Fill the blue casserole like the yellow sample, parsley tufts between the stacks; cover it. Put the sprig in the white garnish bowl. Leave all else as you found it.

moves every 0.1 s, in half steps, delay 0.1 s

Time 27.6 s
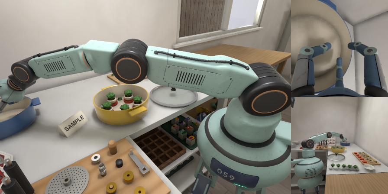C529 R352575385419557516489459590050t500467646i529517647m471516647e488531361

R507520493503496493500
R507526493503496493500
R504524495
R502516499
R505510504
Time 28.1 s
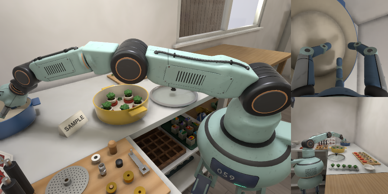C529 R353580383421560515484458589050t500467646i529517647m471516647e488531360

R511506507
R519500512
R528500516
R537500522
R547502530
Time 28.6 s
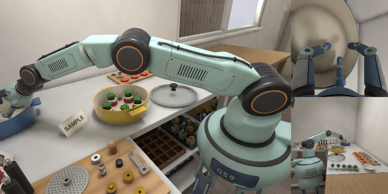C529 R358581385421560514484457589047t500467646i529517647m476515646e490524360

R549502534m493502500
R551502534
R551502534m492503500
R552502536m491503501
R551502534m491502501
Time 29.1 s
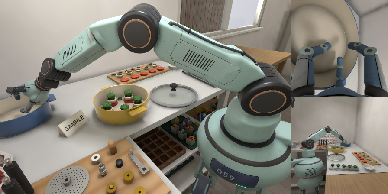C529 R372581394421560515484457589048t500467646i529517647m475516646e497508362

R552502536m491502501
R551502534m491502500
R551502534m491502500
R552502536
R552502536m491501500
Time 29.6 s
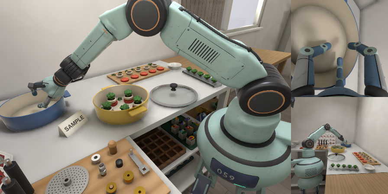C529 R385581402422560515484457589050t500467646i529517647m472517647e503498364

R550502535m491501500
R550504535
R550504535m493501500
R551504534m493500500
R552504536
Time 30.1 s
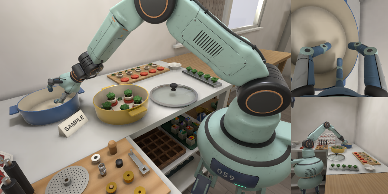C529 R397581410422560515484457589051t500467646i529517647m470517647e508493366

R551504534m494500500
R549504534
R542504530
R533504524
R523504519m495500500
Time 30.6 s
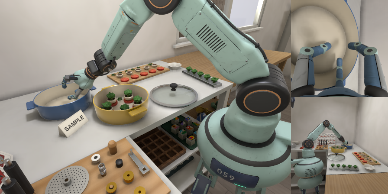C529 R409581417422560515484457589051t500467646i529517647m470517647e513488369

hold
Rm495499500
R498504501
R493504497
R493504497m497499500
